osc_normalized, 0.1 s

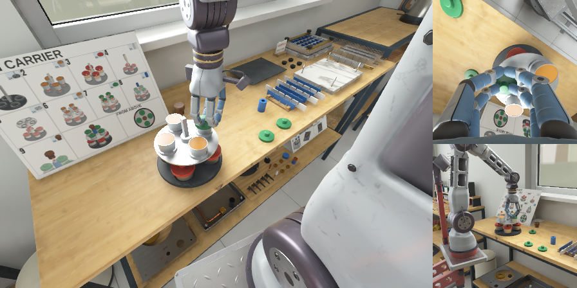R 660 25 140, 1 1 -100, -71 71 0, 0, tips 19 -8 144, 18 6 143, -18 12 145, -18 -16 146. Base. Camera 304 159 462, 62 -26 -74, -39 -92 0

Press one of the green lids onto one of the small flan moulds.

[-0.001, -0.002, 0.022, 0.000, 0.000, 0.000, 0.65, 0.000, -0.042, 0.004, 0.000, 0.048, 0.006, 0.000, 0.049, 0.004, 0.000, -0.048, 0.005, 0.000, 0.000, 0.000]
